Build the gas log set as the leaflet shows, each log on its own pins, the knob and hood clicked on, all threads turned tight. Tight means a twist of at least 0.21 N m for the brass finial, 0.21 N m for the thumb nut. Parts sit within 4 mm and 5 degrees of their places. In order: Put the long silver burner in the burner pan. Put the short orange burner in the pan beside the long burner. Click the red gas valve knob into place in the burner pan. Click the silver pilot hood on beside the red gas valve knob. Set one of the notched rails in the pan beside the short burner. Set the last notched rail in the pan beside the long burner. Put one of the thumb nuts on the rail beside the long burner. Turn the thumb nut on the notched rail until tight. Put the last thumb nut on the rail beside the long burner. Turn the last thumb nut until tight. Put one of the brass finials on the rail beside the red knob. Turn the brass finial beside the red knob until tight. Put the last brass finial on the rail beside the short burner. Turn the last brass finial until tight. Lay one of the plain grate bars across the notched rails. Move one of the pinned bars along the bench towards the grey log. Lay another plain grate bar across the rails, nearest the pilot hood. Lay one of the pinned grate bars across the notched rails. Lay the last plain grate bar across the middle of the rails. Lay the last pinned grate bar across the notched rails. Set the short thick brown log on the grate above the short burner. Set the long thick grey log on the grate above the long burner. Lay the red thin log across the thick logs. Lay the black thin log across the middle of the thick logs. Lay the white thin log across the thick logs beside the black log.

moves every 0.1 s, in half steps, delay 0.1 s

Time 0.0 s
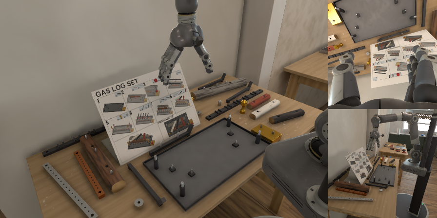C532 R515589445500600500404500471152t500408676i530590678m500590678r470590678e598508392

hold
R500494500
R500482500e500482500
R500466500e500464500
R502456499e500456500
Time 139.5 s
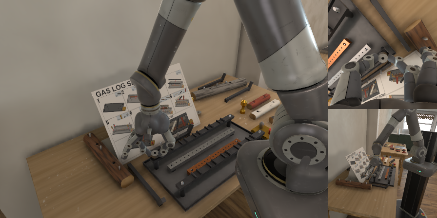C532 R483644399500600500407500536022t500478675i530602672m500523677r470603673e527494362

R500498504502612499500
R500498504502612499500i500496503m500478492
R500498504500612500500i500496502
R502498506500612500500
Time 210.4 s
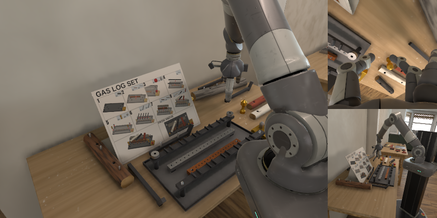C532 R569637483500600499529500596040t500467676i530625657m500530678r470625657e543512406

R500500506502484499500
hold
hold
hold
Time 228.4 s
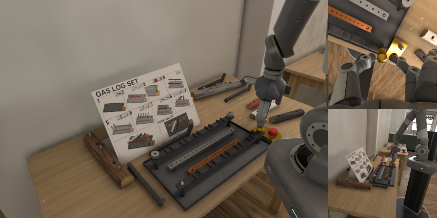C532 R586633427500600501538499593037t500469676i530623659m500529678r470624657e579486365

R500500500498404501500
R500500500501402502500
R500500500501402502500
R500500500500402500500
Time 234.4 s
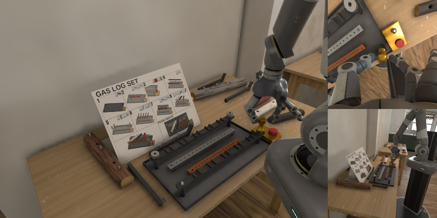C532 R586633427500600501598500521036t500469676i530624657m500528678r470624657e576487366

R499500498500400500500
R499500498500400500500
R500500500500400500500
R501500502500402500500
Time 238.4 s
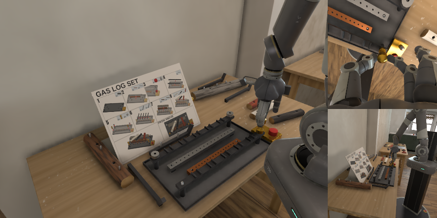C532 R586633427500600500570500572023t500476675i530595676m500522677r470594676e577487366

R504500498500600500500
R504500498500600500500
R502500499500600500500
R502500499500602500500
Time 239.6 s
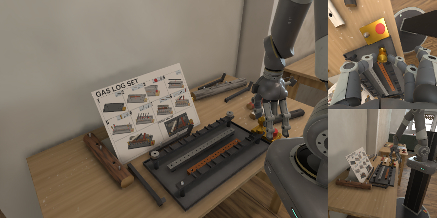C532 R586633427500600500512500401028t500474676i530595676m500524678r470594676e568488366

Rt500496500m500503500
Ri500505497r500506497
R500500500500486500500i500517491m500502500r500518491
R500500500500444500500i500523486r500520489
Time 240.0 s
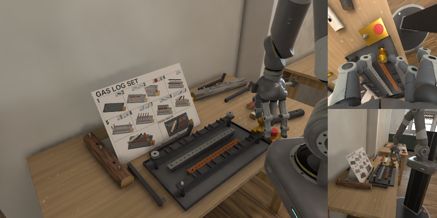C532 R586634427500600500513500401034t500470676i530597675m500527678r470597675e568488366

R500500500499406498500m500501500r500518488
R500500500500396500500i500513490m500501500r500512491
R500498500500396500500i500509493r500510492
R500498500500396500500i500506495r500507494
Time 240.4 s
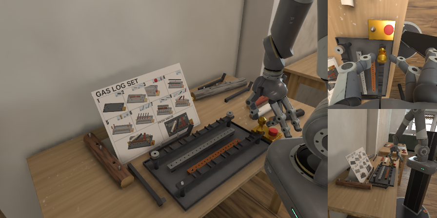C532 R586634427500600500573500432036t500469676i530620661m500528678r470619662e572487366

R500500500500396500500i500503497
R500500500500398500500
R500500500500400500500i500501499
R500500500500402500500
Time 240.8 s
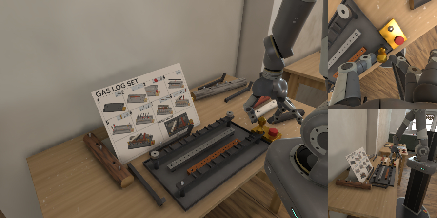C532 R586633427501600500600499505036t500469676i530624657m500529678r470624657e575487366

R500500500500402500500
R500500500500400500500
R500500500500402500500
R500500500500402500500
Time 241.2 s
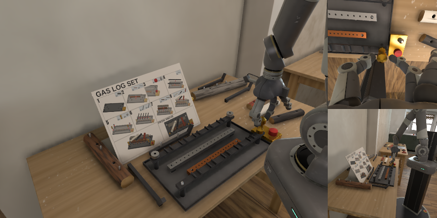C532 R586633427500600501568499574036t500469676i530625657m500529678r470624657e578487366

R500500500500402500500
R500500500500402500500
R500500500500402500500
R500498500500404500500
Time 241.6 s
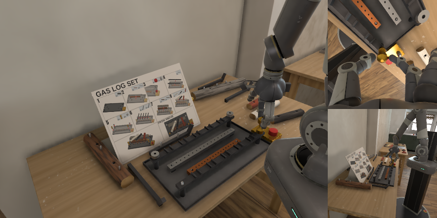C532 R586634427500600501498499600036t500469676i530625657m500529678r470624657e579487366

R500498500500406500500
R500500500500406500500
R500500500498406501500
R500500500498406501500
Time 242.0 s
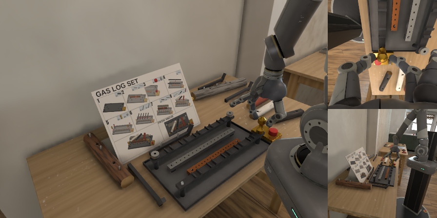C532 R586633427500600501431499572036t500469676i530625657m500529678r470624657e581486366

R500500500500404500500
R499500498500404500500
R501500497500404500500
R500500500500402500500t500504500m500496500
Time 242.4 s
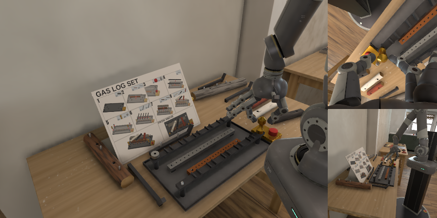C532 R586633427499600500400500506036t500469676i530625657m500529678r470624657e582486366

R500500500500402500500t500505500m500495500e513500501
R500500500500402500500
R502500499501432502500t500505500m500495500
R500500500500474500500t500505500m500495500
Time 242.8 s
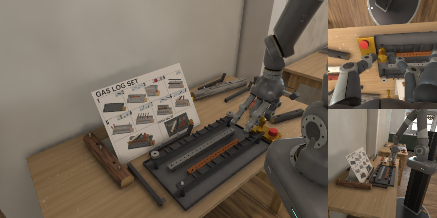C532 R586633427500600499422499438028t500473676i530625657m500525678r470624657e584486366

R498500501500496500500t500501500m500498500
Rt500506498i500496503m500490497r500497503
R500500500t500512496i500493506m500482493r500493506
Rt500515494i500493506m500477490r500493506
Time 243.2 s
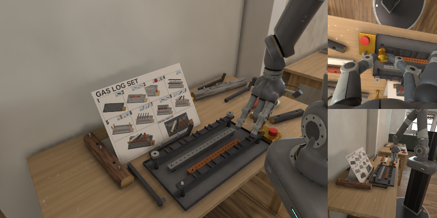C532 R586633427499600499425499433025t500475676i530622659m500523678r470623658e584486366

R500500500500530500500i500492506m500478491r500492506
R500500500500572500500t500516494i500492506m500477491r500492506
R500500500500594500500i500492506r500492506
R500500500500598500500i500492505r500492505
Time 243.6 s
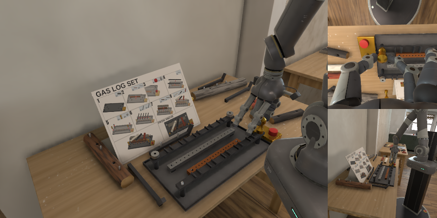C532 R586634427499600500407499464023t500476675i530613666m500522678r470614666e583486366

R501500502500598500500i500492505r500492505
R501500502500600500500i500492505r500492505
R501498502500600500500i500492505r500492505
R501498502500598500500i500493504r500493504
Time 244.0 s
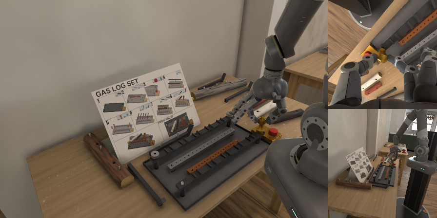C532 R586634427499600500408499539023t500476675i530604672m500522678r470604672e582486366

R501500502500598500500
R501500502500598500500
R503500501500596500500
R503500501500594500500i500498500r500498501
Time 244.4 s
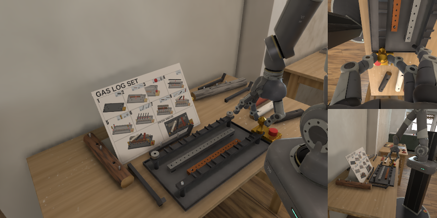C532 R585634427499600501461499592023t500476675i530598675m500522678r470599675e580486366

R503500501500594500500
R503500501500594500500i500498501
R503500501500596500500
R503500501500598500500
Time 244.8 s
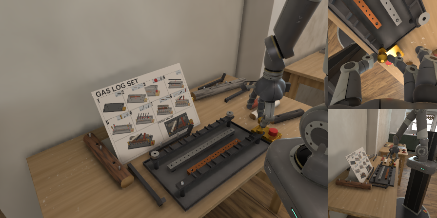C532 R585634427500600501532499595023t500476675i530596676m500522678r470597676e578487366

R502500499500598500500
R502500499498598501500e496500502
R504500498498598501500
R504500498499598498500
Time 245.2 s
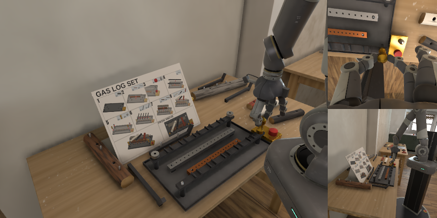C532 R586634427500600501589500546023t500476676i530596676m500522678r470597676e577487366

R501500497499600498500
R501500497500600500500
R501500497500600500500t500508497m500488496
R501500497500600500500t500499500m500499500
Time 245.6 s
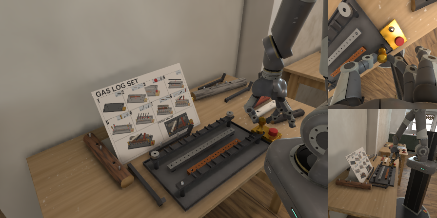C532 R586634427501600500596499471023t500475676i530596676m500522678r470597676e574487366

R501500497500582500500t500498500m500501500
R500500500500542500500t500498500m500503500
R500500500t500497500m500504500
Rt500496500i500508496m500505500r500508496
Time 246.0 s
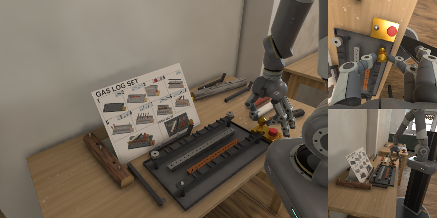C532 R586634427501600500571499430028t500472676i530596676m500523678r470597676e572487366

Ri500517490r500516491
Rt500498500i500521487m500503500r500520487
R500500500500472500500i500519487r500516488
R500500500500430500500i500513490r500510492
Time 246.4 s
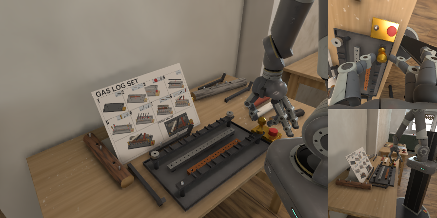C532 R586634427501600500574499432036t500469676i530614666m500528678r470614666e572487366

R501500502500406500500i500507494r500508493
R501500502500400500500i500503497r500508493
R498498501500400500500i500505496r500505496
R498498501500400500500r500505496
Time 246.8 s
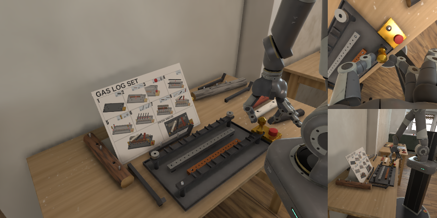C532 R586634427501600500600499497037t500469676i530620661m500529678r470619662e575487366

R500500500498400501500i500504496r500505496
R500500500498402501500i500501499r500503497
R500500500501404502500t500502500m500498500
R500500500501404502500t500505500m500495500
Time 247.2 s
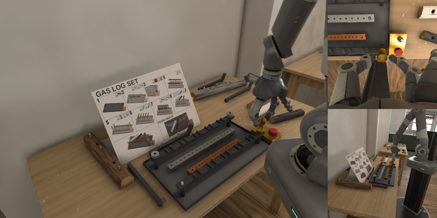C532 R586634427501600500574499568037t500469676i530625657m500529678r470624658e578487366

R500500500500404500500
R500500500500424500500t500505500m500495500
R502498499500464500500t500501500m500495500
R500498500500492500500m500495500
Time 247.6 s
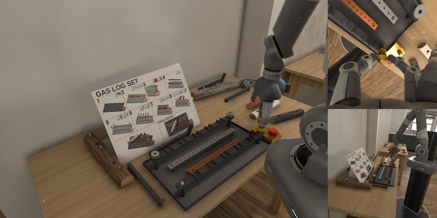C532 R586634427500600501520499598028t500473676i530625657m500524678r470625657e579487366

Rt500507498i500499501m500491497r500499501
R500500500t500523491i500495504m500469485r500494505
R500500500500508500500t500537482i500493506m500451470r500493506
R500500500500522500500t500540478i500493506m500446462r500492506
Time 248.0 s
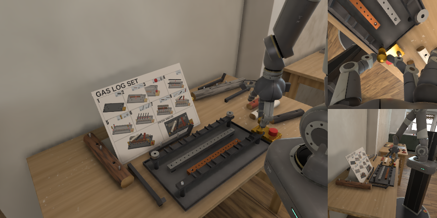C532 R586634427500600501520499598023t500475676i530622659m500521678r470622659e579487366

R500498500500534500500t500540478i500492506m500445462r500492506
R501498502500538500500i500492506r500492506
R501498502500538500500t500539479i500492506m500445463r500492505
R501498502500536500500i500492505r500492505
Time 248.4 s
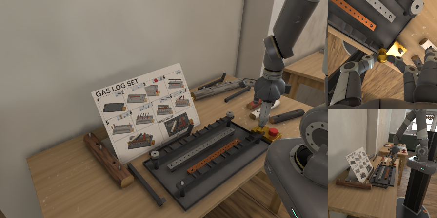C532 R586634427500600501544499590022t500476675i530613667m500521677r470612667e578487366

R501498502500536500500i500492505r500492505
R501498502500538500500r500492505e504500500
R500498500500538500500i500493504r500492505
R501498502500538500500r500493504
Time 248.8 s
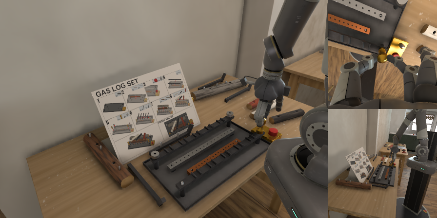C532 R586634427500600501568499573022t500476675i530605672m500521677r470603673e578487366

R501498502500534500500
R500498500500524500500
R501498502498516501500i500498501
R500500500500498500500
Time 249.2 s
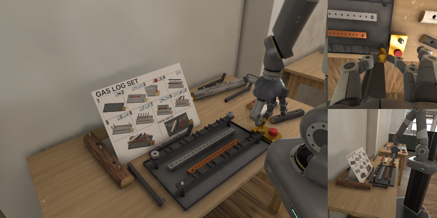C532 R586634427500600501582499557022t500476675i530600674m500521677r470597676e577487366

hold
hold
hold
hold
R500500500500516500500
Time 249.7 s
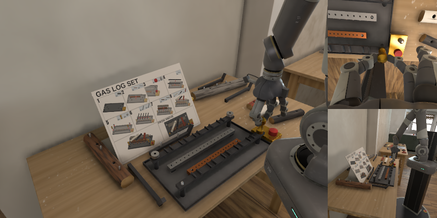C532 R586634427501600501581499559022t500476675i530599675m500521677r470597676e578487366

R500498500500532500500
R500498500500536500500
R500498500500534500500
R500498500500522500500
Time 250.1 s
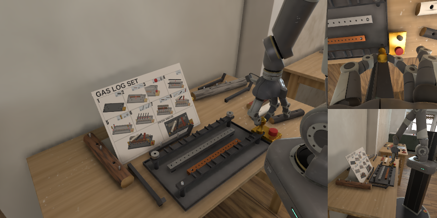C532 R586634427501600501591499541022t500476675i530599675m500521677r470597676e577487366

hold
hold
R500498500498516501500
R500498500498526501500
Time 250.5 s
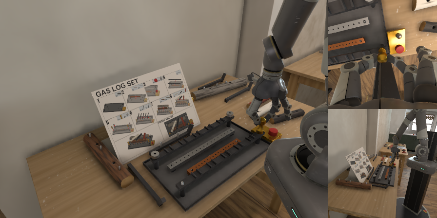C532 R586634427501600501594499534022t500476675i530599675m500521677r470597676e576487366

R500498500500518500500
hold
hold
Rt500530486i500499500m500456475r500499500
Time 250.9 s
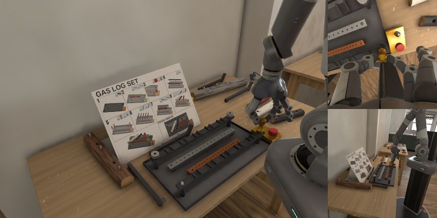C532 R586634427501600501597499526022t500476675i530598675m500521677r470596676e576487366

R500496500t500511496m500483494
Rt500499500i500501500m500500501r500501500
R500496500500504500500t500498500i500501500m500502500r500501500
Rt500497500m500502500
Rt500497500m500503499
hold
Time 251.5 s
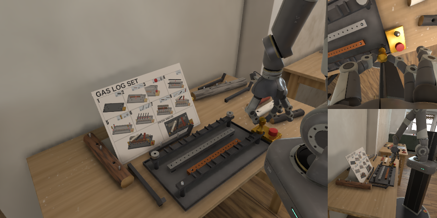C532 R586633427501600501597499524029t500472675i530599675m500525678r470598676e576487366

Rt500500499m500500499
R496502510501504502500t500498500i500512492m500503500r500513492
R488502529501508502500i500519488r500520487
R477504555500512500500t500497501i500520487m500503501r500520487
